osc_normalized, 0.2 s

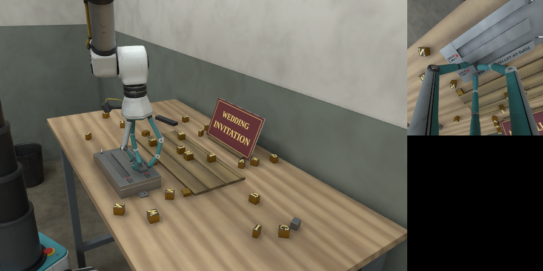R 150 -516 62, 1 -4 -100, 100 7 1, 27, tips 0 -23 199, 11 7 196, -20 12 200. Base. Camera -489 -1112 529, 78 48 -40, 53 -85 3

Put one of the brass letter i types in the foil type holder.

[0.190, 0.022, 0.063, 0.001, 0.002, 0.053, 0.63, 0.000, 0.000, 0.000, 0.024, 0.012, 0.014, -0.002, -0.005, -0.006, 0.000, 0.000, 0.000]
